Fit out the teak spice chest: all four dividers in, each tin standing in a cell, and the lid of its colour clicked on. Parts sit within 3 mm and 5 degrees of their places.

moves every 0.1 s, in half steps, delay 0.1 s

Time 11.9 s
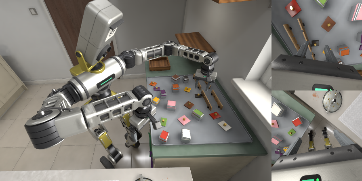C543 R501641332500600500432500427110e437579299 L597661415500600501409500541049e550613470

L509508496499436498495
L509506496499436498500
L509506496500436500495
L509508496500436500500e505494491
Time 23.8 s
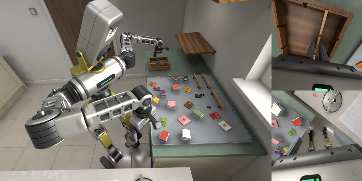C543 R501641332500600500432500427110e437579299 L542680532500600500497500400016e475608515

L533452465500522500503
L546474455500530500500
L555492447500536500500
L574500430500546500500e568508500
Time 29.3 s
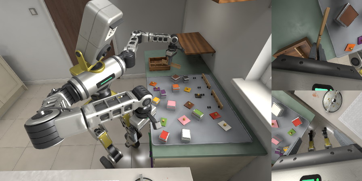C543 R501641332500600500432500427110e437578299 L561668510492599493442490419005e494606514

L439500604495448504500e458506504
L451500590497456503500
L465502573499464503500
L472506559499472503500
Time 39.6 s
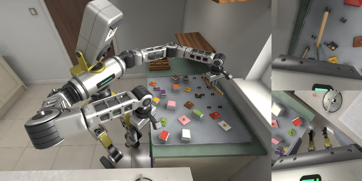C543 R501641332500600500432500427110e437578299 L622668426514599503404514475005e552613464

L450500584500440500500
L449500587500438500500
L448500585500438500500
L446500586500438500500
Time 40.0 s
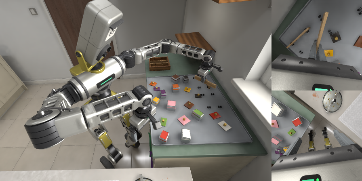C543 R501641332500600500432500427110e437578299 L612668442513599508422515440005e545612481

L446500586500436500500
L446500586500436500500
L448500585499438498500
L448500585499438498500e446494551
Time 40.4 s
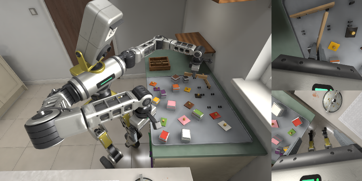C543 R501641332500600500432500427110e437578299 L599668463508599514463516408005e534611494

L446500586500438500500e445498544
L446500586500438500500e446498540
L446500586502438499500e444498536
L446500586502438499500
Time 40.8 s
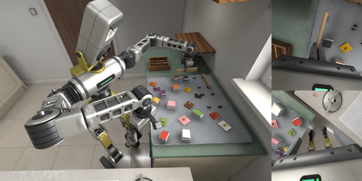C543 R501641332500600500432500427110e437578299 L588668481502599516508516402005e522610503

L448500585500438500500
L447500583501438502500
L446500584503438501500
L446500584502438499500e447502519
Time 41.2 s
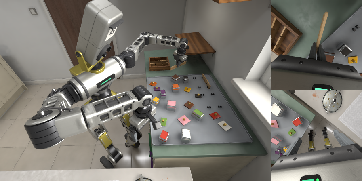C543 R501641332500600500432500427110e437578299 L576668499495599515551516416005e510609510

L447500583502438499500
L447500583503438501500
L448498580503440501500
L456498568500450500500
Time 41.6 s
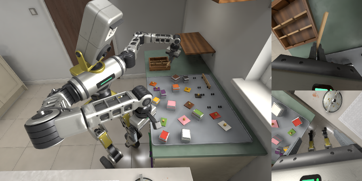C543 R501641332500600500432500427110e437578299 L565668517488598513584517448005e500608513

L466500555500458500500
L469504549503462501500
L469508549503464501500
L473518543502470499500e484516503
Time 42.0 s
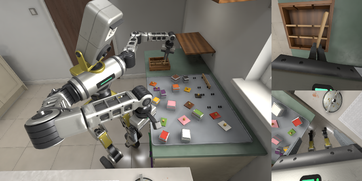C543 R501641332500600500432500427110e437578299 L556669530484598509596518479005e494608514

L479528531500476500500e492516501
L489522518500486500500
hold
hold
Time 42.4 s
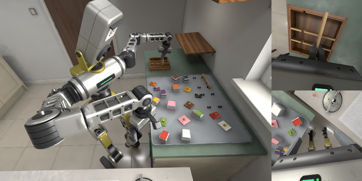C543 R501641332500600500432500427110e437578299 L552673537482598506598518497005e492610514

hold
L504508498
L503514497
L503514497
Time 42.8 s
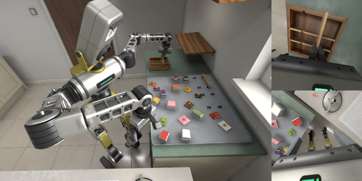C543 R501641332500600500432500427110e437578299 L552674537483598506598517497005e492610514

L502510499
L504506498500498500500
L504504498500496500500
L503504497
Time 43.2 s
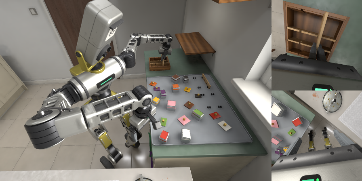C543 R501641332500600500432500427110e437578299 L553676536483598506598518498005e493611514

L502504495
L500504496497500497500
L501506497491500495500
L503506497493502494500
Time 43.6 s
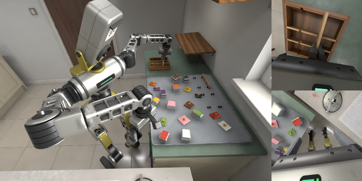C543 R501641332500600500432500427110e437578299 L552677536483599504599517498005e493611514

L504504498496504495500
L504502498496504491500
L504504498496504486500
L502506499498502481500
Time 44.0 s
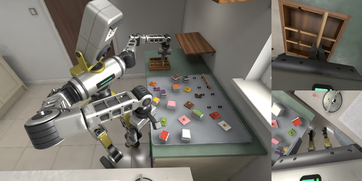C543 R501641332500600500432500427110e437578299 L553677536488599501599512496005e491612514

L500506500499500478500
L500504500497500484500
L500502500498500495500
hold
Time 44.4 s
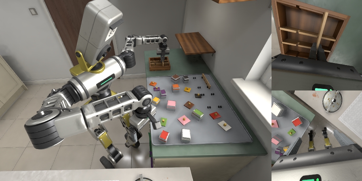C543 R501641332500600500432500427110e437579299 L552678536500600500600500496005e484615515

hold
L500512500
L500524500
L500528500
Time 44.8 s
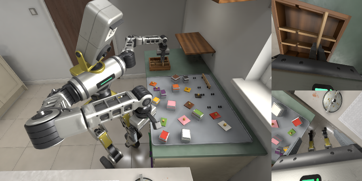C543 R501641332500600500432500427110e437578299 L552680536500600500600500496005e484615515

L500526500
L500520500
L500512500
L500506500
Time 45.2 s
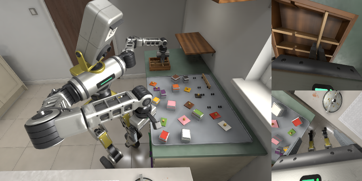C543 R501641332500600500432500427110e437578299 L552685536500600500600500496005e485617515

hold
hold
L500502500500500500515
L500502500500500500511
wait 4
L500500500
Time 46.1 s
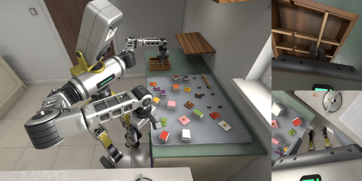C543 R501641332500600500432500427110e437578299 L552685536500600500600500496017e485617515

hold
L500486500
L500464500
L499448494500492500503
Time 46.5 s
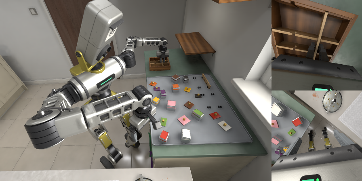C543 R501641332500600500432500427110e437578299 L553683536500600500600500496016e485617515

L500444485500476500500
L499456478500462500503e489492500
L499474474500456500500
L500488476500458500500
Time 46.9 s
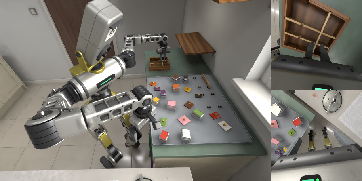C543 R501641332500600500432500427110e437579299 L552673533500600500599500516022e483613515

L501494482500466500500
L501498488500480500500
L500500496500492500500
hold
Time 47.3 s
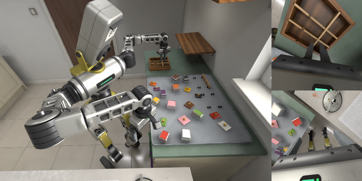C543 R501641332500600500432500427110e437579299 L552672529500600500593500536022e482613515

hold
B500500497
B500500490
B500500480
L501500497 B500500469
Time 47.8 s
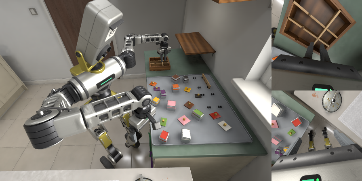C543 R500641331500600500431500427110e436579299 L553672529500600500593500536022e483613515

R499500498 L503500497 B500500458
B500500449
B500500441
B500500434
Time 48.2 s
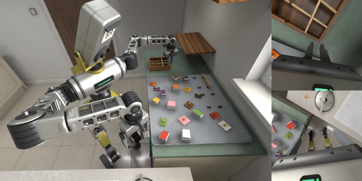C543 R490641324500600500423500436110e423579300 L567672513500600500597500524022e495613508

L499500498 B500500428
R497500499 L501500497 B500500424
B500500421
B500500420
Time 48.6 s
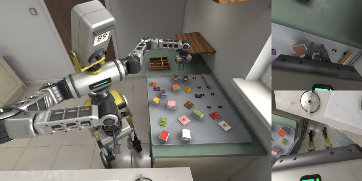C543 R474641315500600500413500451110e400579305 L584672487500600500600500506022e515613493

B500500420
B500500422
B500500425
B500500430
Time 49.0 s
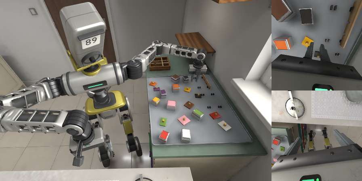C543 R448641308500600500403500476110e376579316 L600672444500600500598500479022e533613472

B500500436
B500500444
R502500499 L501500502 B500500452
B500500462
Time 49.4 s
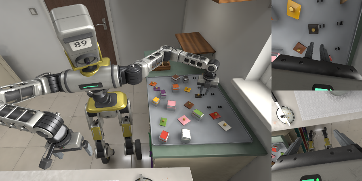C543 R430641307500600500400500493110e360579329 L603672415500600500593500463022e543613452

R503500501 L499500503 B500500472
L499500503 B500500483
R503500501 L500500504 B499500494
B492500501
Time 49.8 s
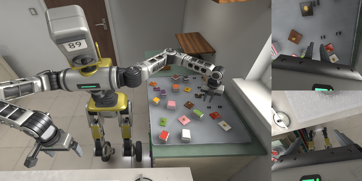C543 R419641308500600500400500504110e353579336 L603672397500600500588500453022e547613442

B479500505
L501500502 B465500507
B453499509
B445499510
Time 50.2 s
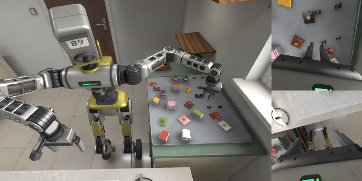C543 R421641316500600500400500503110e355579343 L603672407500600500589500454022e546613451

B440499511
B438500512
B439500512
B444499511
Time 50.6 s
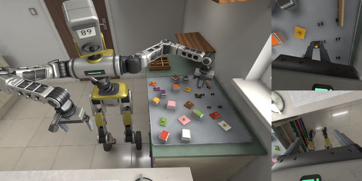C543 R425641341500600500400500500110e357579365 L604672438500600500590500457022e545613480

B452499509
B463500507
B476500505
B490500502
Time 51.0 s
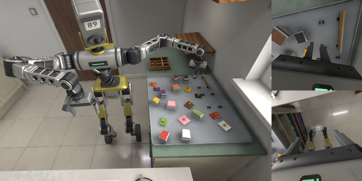C543 R427641362500600500400500497110e359579384 L603672464500600500591500459022e544613504

hold
hold
hold
hold
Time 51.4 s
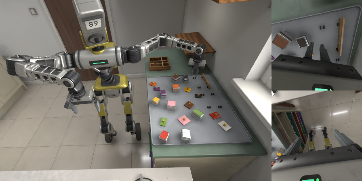C543 R427641364500600500400500497110e359579386 L603672467500600500591500460022e544613507

hold
hold
L527500492500488500500
L557500485500474500500
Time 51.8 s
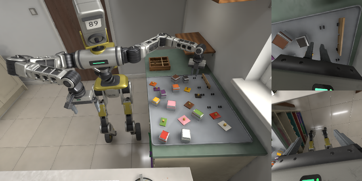C543 R427641364500600500400500497110e359579386 L603672467500600500591500460022e544613507

L580502477500464500500
L586502477500460500500
L574502480500466500500
L557508485500474500500
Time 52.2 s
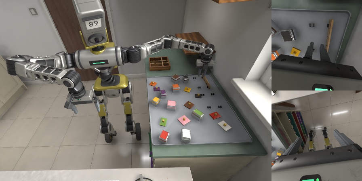C543 R427641364500600500400500497110e359579387 L618672463500600500598500482022e554613494

L542524490501480497500
L530536493501486497500
L516526497
hold
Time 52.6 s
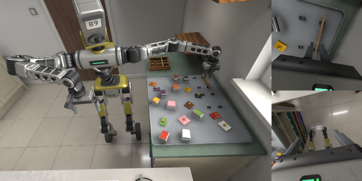C543 R427641364500600500400500497110e359579387 L628677461500600500600500498022e560614483

hold
hold
L500514500
L499526498
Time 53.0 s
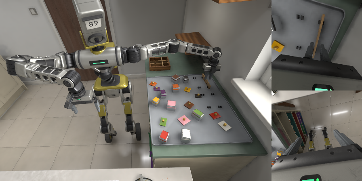C543 R427641364500600500400500497110e359579387 L629678460500600500600500498022e560615482

L499528498
L500526500
L500526500
L500524500
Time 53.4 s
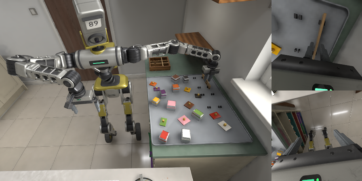C543 R427641364500600500400500497110e359579387 L629683460500600500600500498022e560617481

L500514500
hold
hold
L500500500500498500478
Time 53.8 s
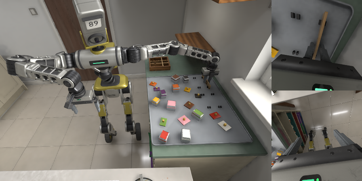C543 R427641364500600500400500497110e359579387 L629687460500600500600500498022e561618480

hold
L500500500
hold
hold
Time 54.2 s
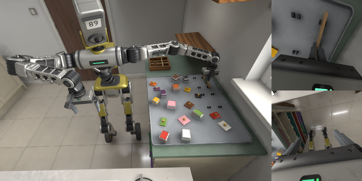C543 R427641364500600500400500497110e359579387 L629687460500600500600500499005e561618480

hold
L500472500
L493442499500502500500
L467420491502512504500
L436418480503524507500
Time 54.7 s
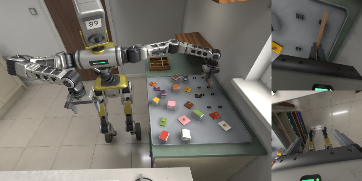C543 R427641364500600500400500497110e359579387 L628681460500600500600500498005e560615482

L404444471506536513500
L381476464507544515500e469494553
L373496461509546516500e475500542
L378500463509544516500e481500531
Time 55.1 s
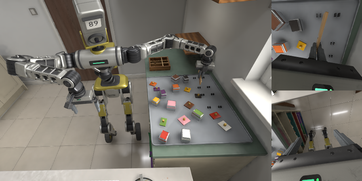C543 R427641364500600500400500497110e359579387 L610669454494600505597507475005e554611494

L400502473508536512500
L429502479506526508500
L462500489503514507500
hold
